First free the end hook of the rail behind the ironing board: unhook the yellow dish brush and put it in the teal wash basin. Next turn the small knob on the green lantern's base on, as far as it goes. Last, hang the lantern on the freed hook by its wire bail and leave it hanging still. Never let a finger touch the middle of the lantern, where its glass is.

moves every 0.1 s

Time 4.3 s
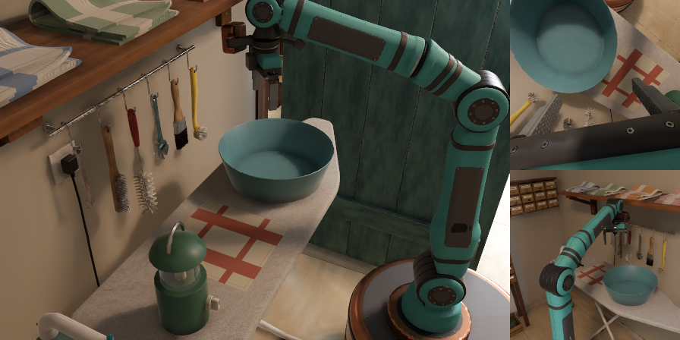C535 R511650542500600500532500405110

R501499499
R500500502500501501500
R497501505500502503494
R492503512500504507500
R486505520501506512494
R481507527501509516500
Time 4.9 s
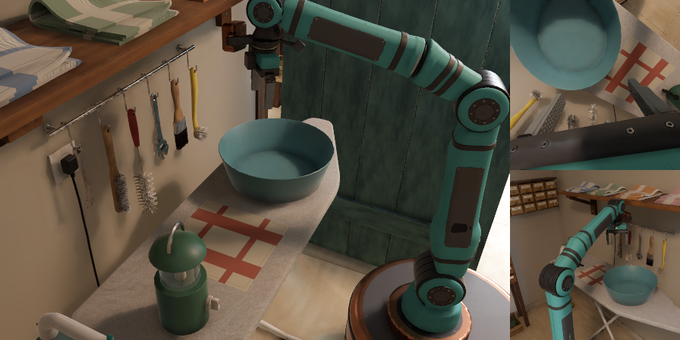C535 R509650544496600500529501404099

R478508532502510518495
R476509535502511519500
R475509535502512520494
R475509536501512520500
R475508536501512521495
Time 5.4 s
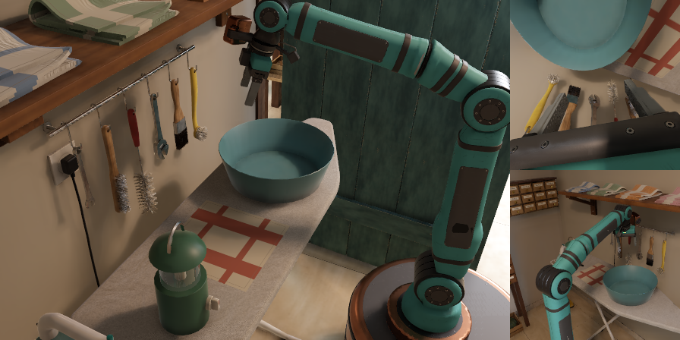C535 R498655559468595505511509401088

R475508536502511521500
R475508536502512521495
R475508536502512520500
R476508536502512520495
R476507536502511520500
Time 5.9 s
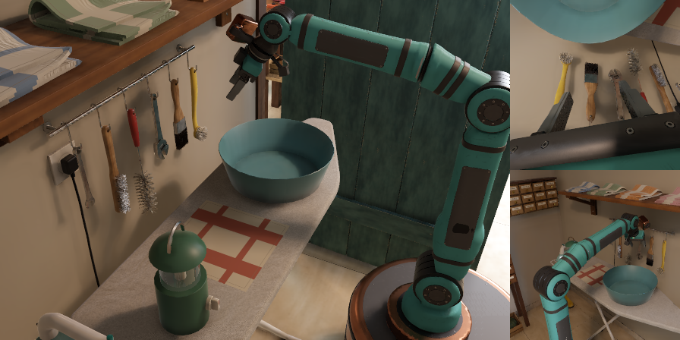C535 R488659573447584513493511401073

R476507537502511521494
R477507537502512521500
R477507537502512520495
R477506536502512520500
R477506536502512520496
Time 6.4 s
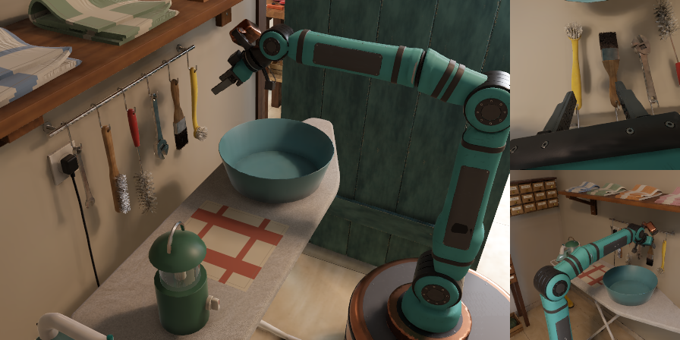C535 R477663590427563527472508404062

R479506536501511520500
R480506534501511519500
R484505528501509516500
R488502520501507512500
R494500512501504507500
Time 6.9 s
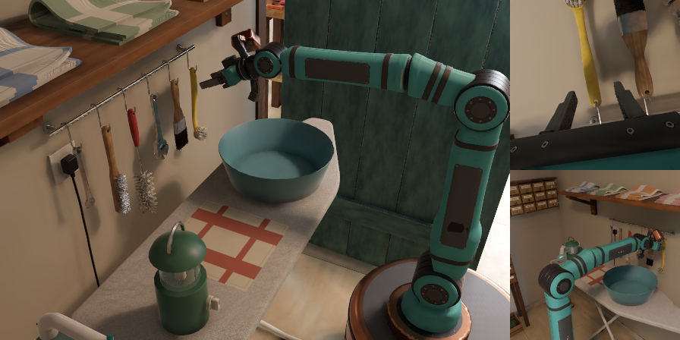C535 R469665603419545538458501409058

R498499506501502504497
R500499502501501501497
hold
R501498499500500500500
hold
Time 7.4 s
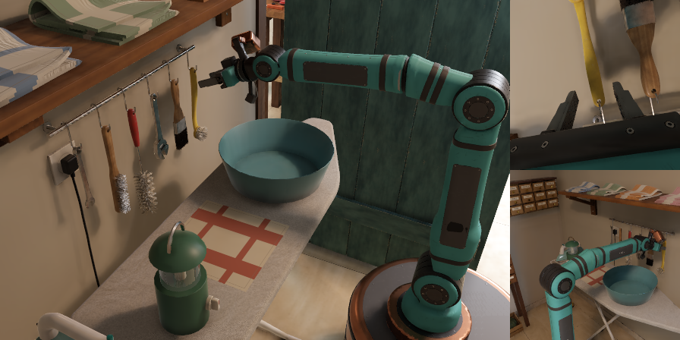C535 R467666605418541540456500410055

hold
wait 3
R503498500
R503497500
hold
hold
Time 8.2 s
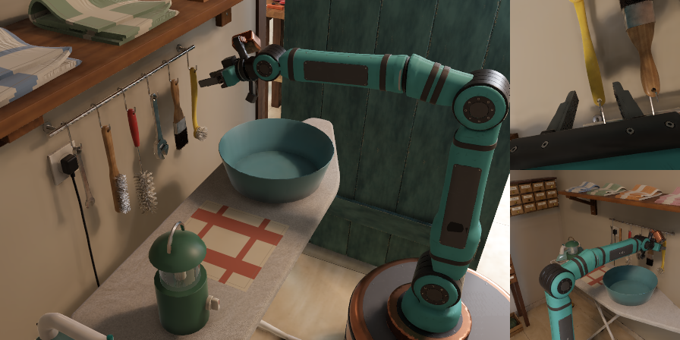C535 R468665605418541540456500410055

hold
R498501501
R493504503
R484509508
R476512511
R474514512
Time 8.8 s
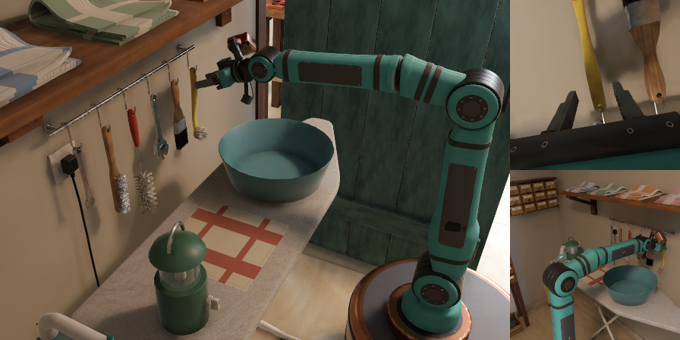C535 R463668607418541540456500410055

R475513511500500500493
R481509509
R486506507
hold
hold
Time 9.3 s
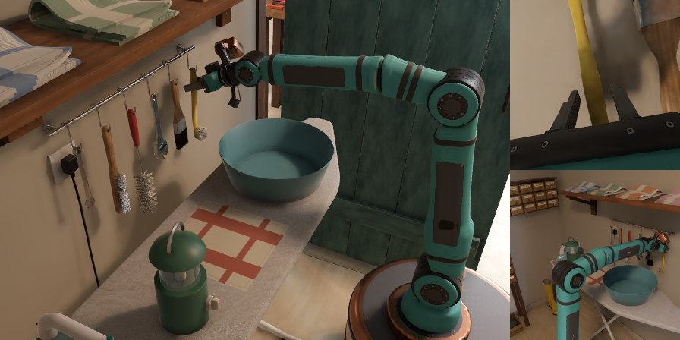C535 R455673611418541540456500410048

hold
R501498500500500500460
R501498500500500500460
R501499500500500500462
hold
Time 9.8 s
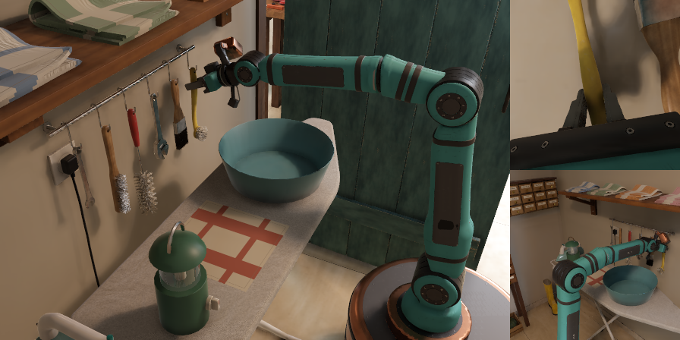C535 R454673611418541540456500410024

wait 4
R503498500503500499500
R504498500505500498500
R507497501510499496500
R509496502514498494500
R512495503517497492500
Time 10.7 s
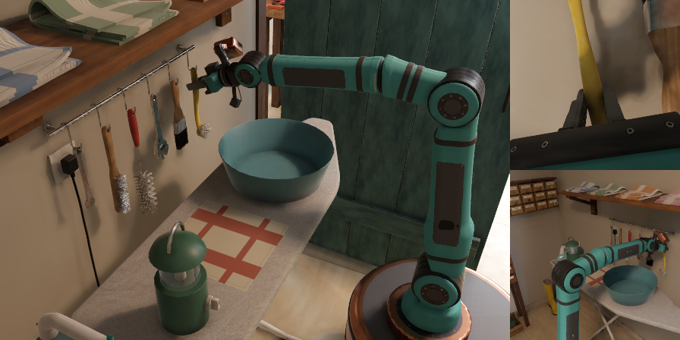C535 R455673612419541543457508410024

R513495503518496491500
R514494502519494492500
R514493501518491492500
R514493500516488492500
R514493499512486493500
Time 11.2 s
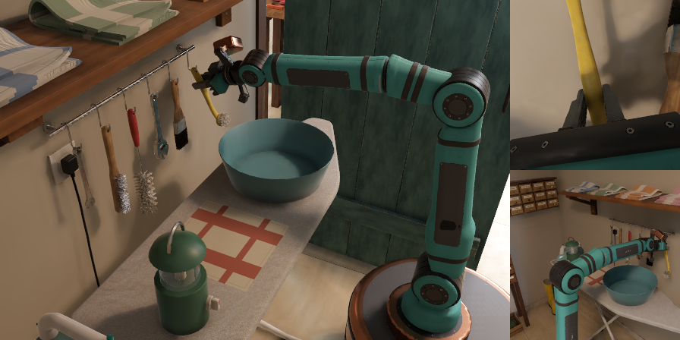C535 R459671613421540546467535413024

R513492497506486495500
R513492495500486498500
R512491493495486499500
R512490492491487498500
R512489491489489495500
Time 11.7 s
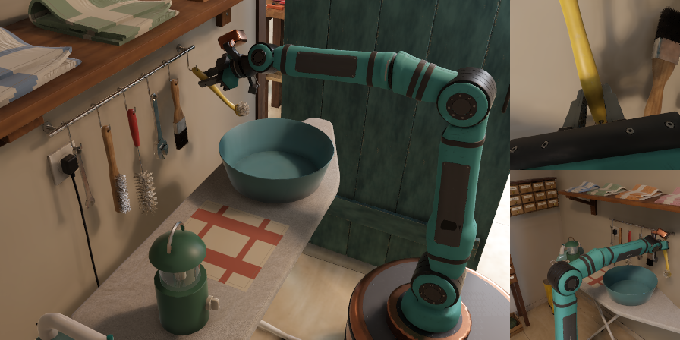C535 R463669612416544532487540409024

R511489492489492490500
R510489493489496486500
R509490494490498483500
R508491495490500481500
R507492497491500481500
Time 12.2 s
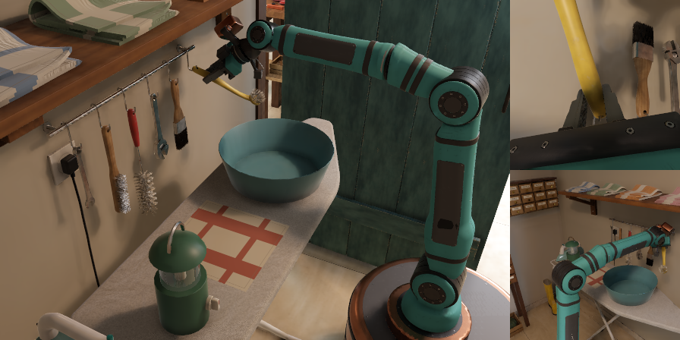C535 R467666610423562516500526403024

R507492497491500481500
R506492498492500482500
R505491498492500483500
R504488499494500488500
R503485499496500493500
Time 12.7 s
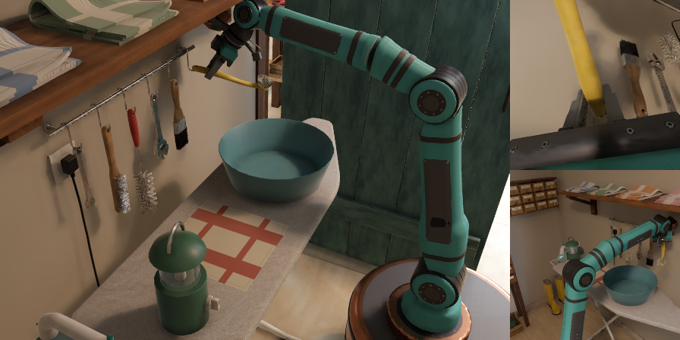C535 R469663609442581507505513401024

R504482499499500497500
R506482496
R515487492
R525494486
R532501479499502501500
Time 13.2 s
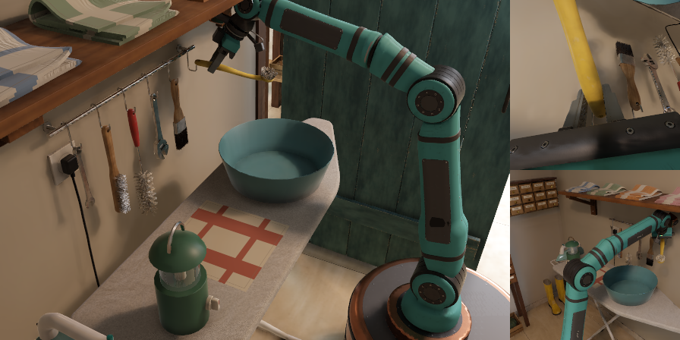C535 R471658608446584506506511401024

R534508472498503501500
R533517463497506501500
R534525456496507502500
R535529450496508502500
R536531448496509502500
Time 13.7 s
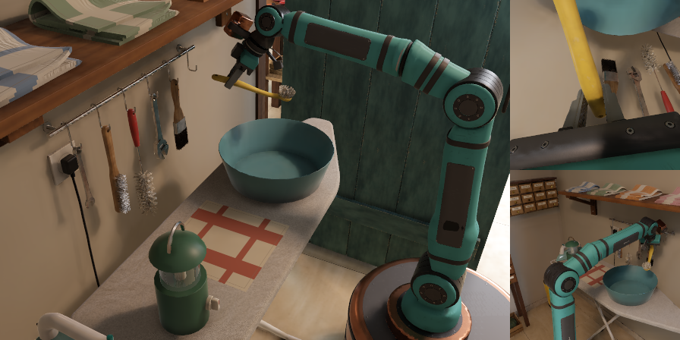C535 R486665592444582507497507400024

R535533449496509502500
R533536451496509502500
R529539458496507502500
R523539468497505501500
R514534480498503501500
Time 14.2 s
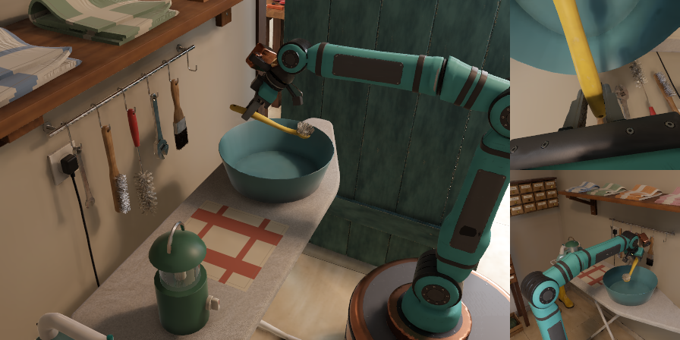C535 R499681573442581510485501401024

R507524490
R503513497
hold
R502500500
hold
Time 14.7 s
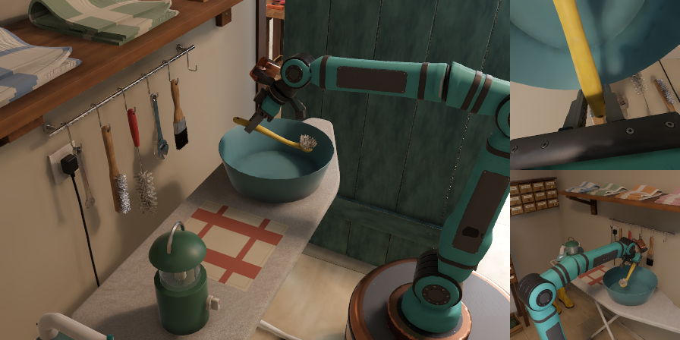C535 R500687571442581510484500401024

hold
R501504500
R501511500
R501525500
R502537500
R502549500
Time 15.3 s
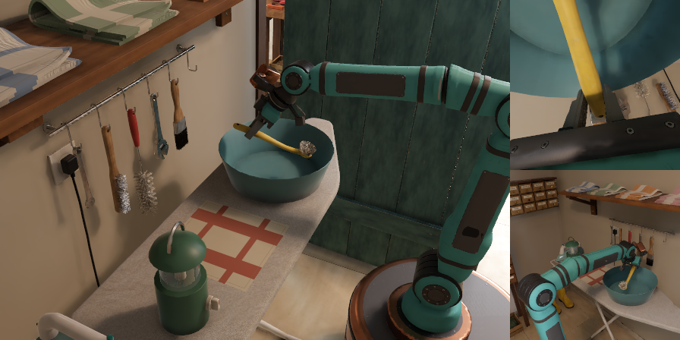C535 R500694571442581510484500401024

R502557499499500499500
R502557499
R501552500
R502541500
R502532500
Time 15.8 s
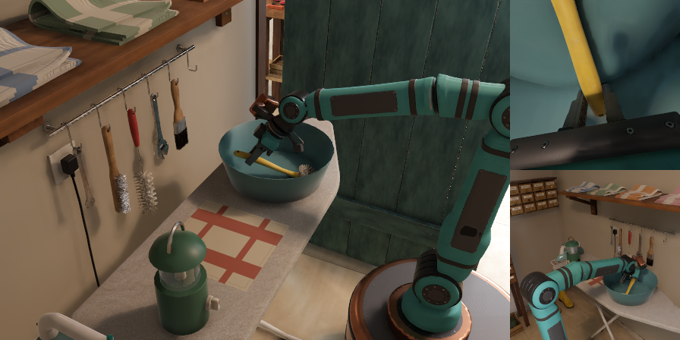C535 R500715571442581509484500401024

R501524499
R501517499
R501510499
hold
hold
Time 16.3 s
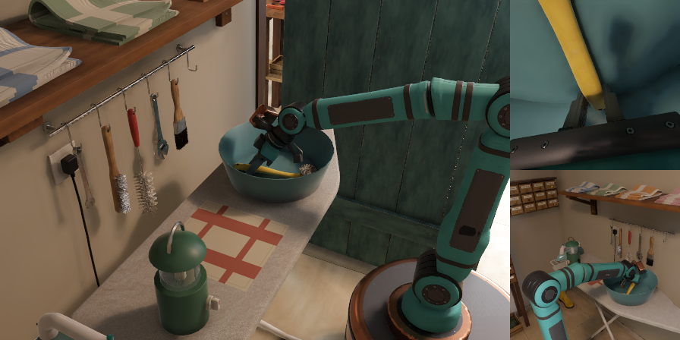C535 R500724571443582509484500401024

hold
hold
R501499500501500501520
hold
hold
hold
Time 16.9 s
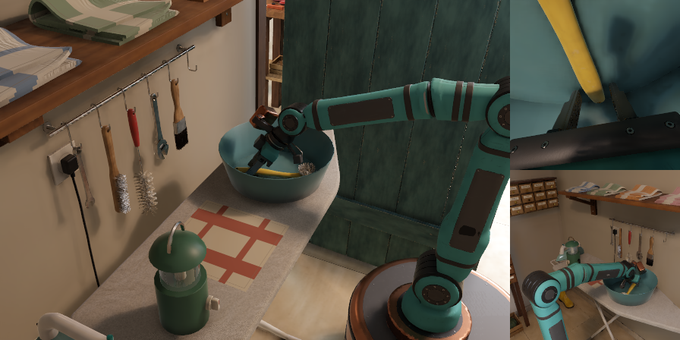C535 R500725571443582509484500401044

R501495499
R500490498
R500478495
R500463491
R501449487
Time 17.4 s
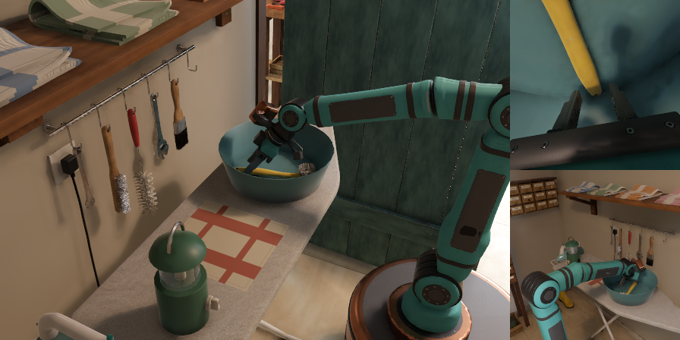C535 R500719569443581509484500401044

R501439483
R500437476501500501500
R499440467502500501500
R499451456504501501500
R499463446506501500500
